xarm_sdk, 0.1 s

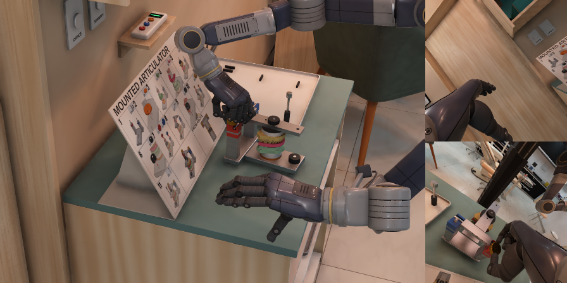R 541 -154 120, 0 0 -100, -91 41 0, 13, tips 17 27 106, 17 65 107, 6 44 72, -10 40 64, -21 39 58. L 532 387 278, 65 -17 -74, -72 19 -67, 96, tips 15 12 123, 21 -106 124, 4 -106 125, -13 -107 122, -28 -104 102. Base. Camera 618 1324 1054, -2 -83 -56, -100 0 3
right.set_servo_cartesian([540.7, -154.0, 119.6, -179.9, -0.1, -114.2])
right.set_gripper_position(113)
right.move_thumb(16.8, 26.9, 105.8)
right.move_index(17.5, 65.2, 107.5)
right.move_middle(6.4, 44.1, 72.4)
right.move_ring(-9.9, 40.3, 63.9)
right.move_little(-21.3, 38.9, 57.7)
left.set_servo_cartesian([531.7, 386.8, 278.2, -138.0, -0.2, -104.9])
left.set_gripper_position(850)
left.move_thumb(15.0, 12.0, 123.1)
left.move_index(21.1, -105.7, 124.2)
left.move_middle(4.0, -106.2, 125.3)
left.move_ring(-12.5, -106.9, 121.5)
left.move_little(-28.1, -104.4, 102.2)
base.move(0.0, 0.0, 0.0)

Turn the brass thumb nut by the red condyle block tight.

right.set_servo_cartesian([541.0, -154.6, 119.0, -180.0, -0.2, -121.2])
right.set_gripper_position(0)
right.move_thumb(17.7, 32.7, 103.8)
right.move_index(18.9, 57.4, 104.6)
right.move_middle(6.4, 44.1, 69.5)
right.move_ring(-9.9, 40.3, 61.1)
right.move_little(-20.3, 39.9, 54.8)
left.set_servo_cartesian([531.8, 386.5, 278.3, -138.0, -0.2, -104.9])
base.move(0.1, 0.0, 0.0)
